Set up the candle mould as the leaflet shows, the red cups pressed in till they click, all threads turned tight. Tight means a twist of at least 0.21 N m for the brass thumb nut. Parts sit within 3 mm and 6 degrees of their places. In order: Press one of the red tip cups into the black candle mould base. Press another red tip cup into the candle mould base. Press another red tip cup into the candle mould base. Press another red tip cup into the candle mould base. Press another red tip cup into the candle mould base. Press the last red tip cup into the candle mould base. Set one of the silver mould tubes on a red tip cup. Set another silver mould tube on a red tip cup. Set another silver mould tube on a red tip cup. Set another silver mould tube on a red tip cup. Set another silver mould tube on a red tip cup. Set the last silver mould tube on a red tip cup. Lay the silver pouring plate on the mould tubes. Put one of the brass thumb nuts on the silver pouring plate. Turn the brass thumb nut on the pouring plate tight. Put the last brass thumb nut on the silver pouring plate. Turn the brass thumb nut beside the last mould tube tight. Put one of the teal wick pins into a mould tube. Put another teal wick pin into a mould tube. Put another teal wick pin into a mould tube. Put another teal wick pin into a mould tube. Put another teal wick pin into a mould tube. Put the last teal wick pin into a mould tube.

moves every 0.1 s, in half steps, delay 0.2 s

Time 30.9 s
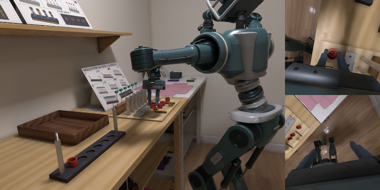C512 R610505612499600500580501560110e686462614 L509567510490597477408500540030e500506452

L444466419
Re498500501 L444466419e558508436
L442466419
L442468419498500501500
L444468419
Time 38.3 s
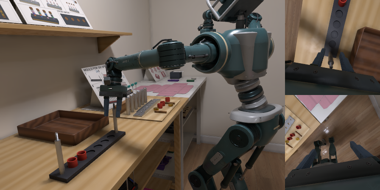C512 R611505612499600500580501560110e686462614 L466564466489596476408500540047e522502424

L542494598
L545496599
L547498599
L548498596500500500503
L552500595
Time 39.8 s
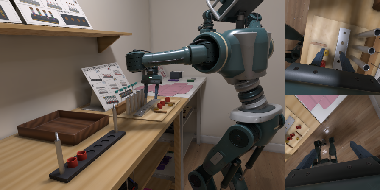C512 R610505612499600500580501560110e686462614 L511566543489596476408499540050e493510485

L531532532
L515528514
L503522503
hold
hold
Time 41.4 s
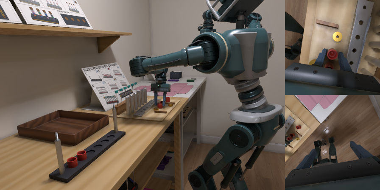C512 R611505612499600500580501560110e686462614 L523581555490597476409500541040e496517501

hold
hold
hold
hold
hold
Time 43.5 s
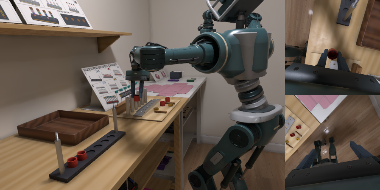C512 R611505612499600500580501560110e686462614 L489553497490597477409500541030e508504438

L446468412e542504458
L448470411498500501500e542494466
L447474409e537480472
L445482408e534474475
L445502410
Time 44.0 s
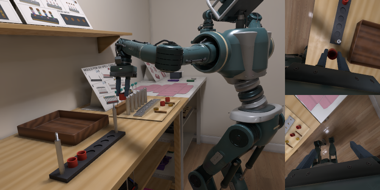C512 R611505612499600500580501560110e686462614 L474544472490597477409500541030e521503425

L448526413
L451548421
L454560424
L454566426
L455568428
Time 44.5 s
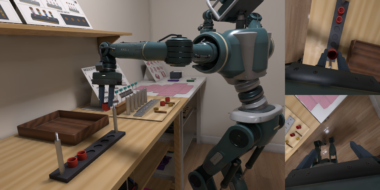C512 R611505612499600500580501560110e686462614 L460550448490597477409500540030e528499420

L457566429e486510509
L461562435e484516509
L469556455
L479552473
L490540488
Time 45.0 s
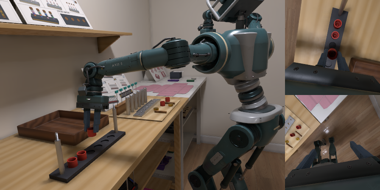C512 R610504612499600500580501560110e686462614 L449567428490597477408500540030e527501421

L498524499
L501512502
hold
hold
hold
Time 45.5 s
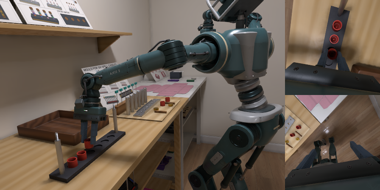C512 R611505612499600500580501560110e686462614 L447575426489597476408500540030e524502423

hold
L504516499
L506532498
L503528497
L499514498
L500508500
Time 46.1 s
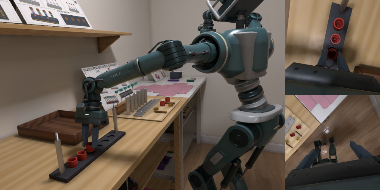C512 R611505612499600500580501560110e686462614 L448579426489597476409500541030e523502423

L501508502
L501512502
L500516500
L500524500
L500530500
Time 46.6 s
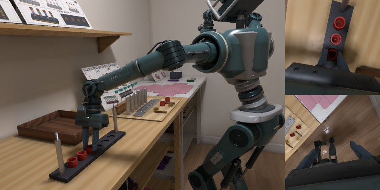C512 R611505612499600500580501560110e686462614 L448581425489596476408499540030e523502423

hold
hold
hold
L501514502
L501500502
L501496502
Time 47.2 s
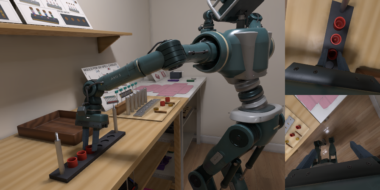C512 R611505612499600500580501560110e686462614 L448581425488596476408499540030e522502424

hold
L501494502
hold
hold
hold
L500498500500500500500
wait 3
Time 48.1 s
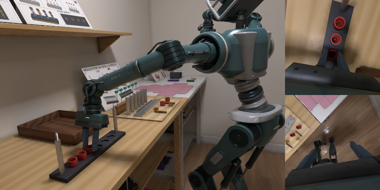C512 R611504612499600500580501560110e686462614 L448581425489596476408499540030e523502423

L500500500
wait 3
L500500500500500500510
L500500500500500500507
hold
hold
L502494501500500500508
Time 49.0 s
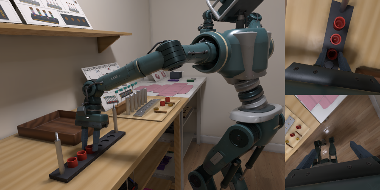C512 R611505612499600500580501560110e686462614 L447581425489596476408499540037e523502423

L505466511499500498500
L512440526
L524440551
L534448575
L536454585
L539454586e500502500
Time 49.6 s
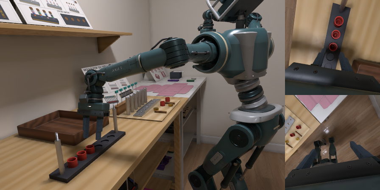C512 R611505612499600500580501560110e686462614 L451571432489597476409500540045e526500421

L538454584e498508501
L540456588
L540462590
L541472592
L541486594502500499500
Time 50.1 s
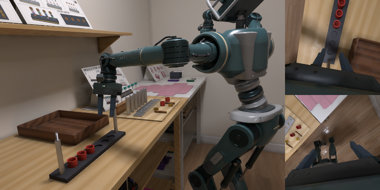C512 R611504612499600500580501560110e686462614 L461558455489596476409500540045e526500421

L542500596
L544508595
L544512595
L543514593
L544514595
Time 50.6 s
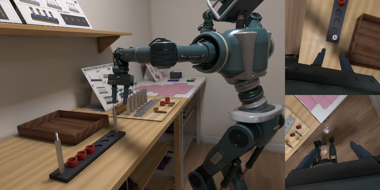C512 R611505612499600500580501560110e686462614 L473555482489597476409500540045e516501429

L544514595
L543514593
L545514593
L547514592e461514585
L551514591e468510585
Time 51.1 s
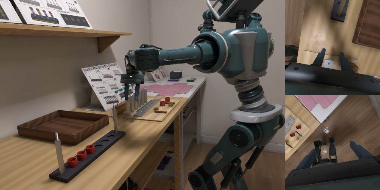C512 R611505612499600500580501560110e686462614 L485558508490597476409500540045e503505447

L554514588
L557516585
L559516584
L564514581
L568516578e500508594
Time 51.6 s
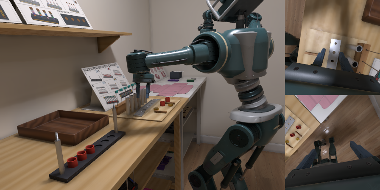C512 R611505612499600500580501560110e686462614 L499562533490596476409500540045e494510472

L570516577e506498596
L567514576e512496593
L566516572
L561518563e523506581
L546524547e518494557
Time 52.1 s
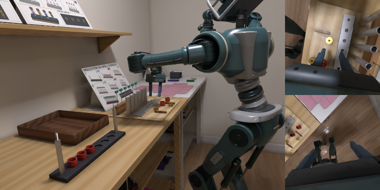C512 R610505612499600500580501560110e686462614 L518567555489596476409500540045e495512499

L526530530e513500536
L512528513e507508515
L503520503
L500510500
hold
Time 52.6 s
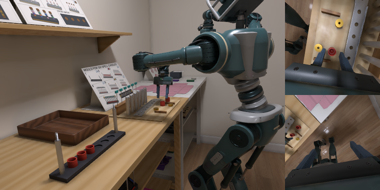C512 R611505612499600500580501560110e686462614 L528573567489596476408500540045e499513514

hold
L500502500
L498512501502500499500
L498524501502500499496
L498530499
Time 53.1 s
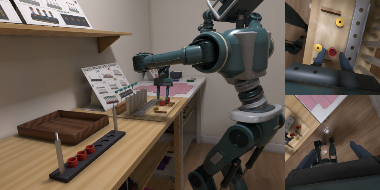C512 R611505612499600500580501560110e686462614 L528575567490597476409500540045e499514514

L500526500
L500516500
hold
hold
L502498499500500500479
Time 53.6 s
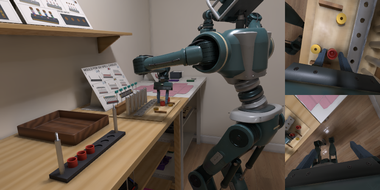C512 R611505612499600500580501560110e686462614 L528581567490597477409500540041e499517513

hold
L500500500
hold
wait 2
L496470493
L488444483
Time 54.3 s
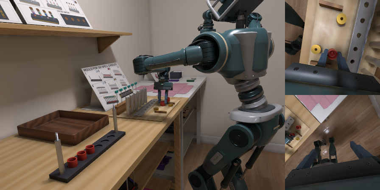C512 R611505612499600500580501560110e686462614 L528581567490597477409500540030e499517513

L471446454
L456462426
L449470415
L448472413
L450472413e491478396
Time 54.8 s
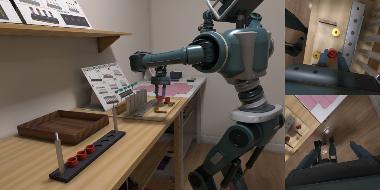C512 R611505612499600500580501560110e686462614 L522570557490597477409500540030e495511502

L450472411e499476396
L448474413
L448474413
L448470413
L449472415
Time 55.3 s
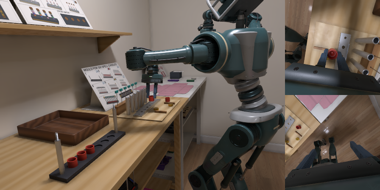C512 R611505612499600500580501560110e686462614 L508563532490597477409500541030e494506472

L449472415
L448472413
L448472413
L448472413
L450474413
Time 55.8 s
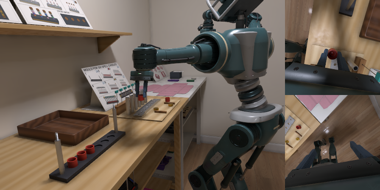C512 R611505612499600500580501560110e686462614 L494555508490597477409500541030e504504445

L448474413e546504444
L448472413e542508454
L448472413e539506463
L448474413498500501500e534498469
Re502496499 L448478413e534482473
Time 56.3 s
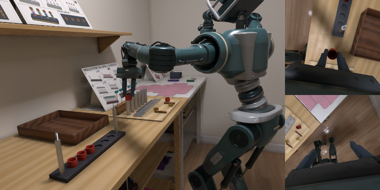C512 R611505612499600500580501560110e686462614 L480547484490597478409500540030e517504428

L448488413e532476475
L448504413
L453532420
L458560431
L462574438
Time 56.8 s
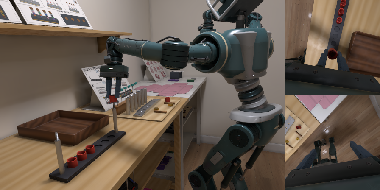C512 R611505612499600500580501560110e686462614 L466544459490597477408500540030e526501421

L465578442
L468574445
L470570451e491512505
L479562465
L486552481
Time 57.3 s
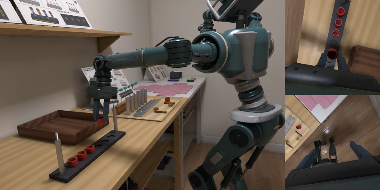C512 R611505612499600500580501560110e686462614 L456562441490597477408500540030e528500420

L496536493
L499524498
L501512502
hold
hold
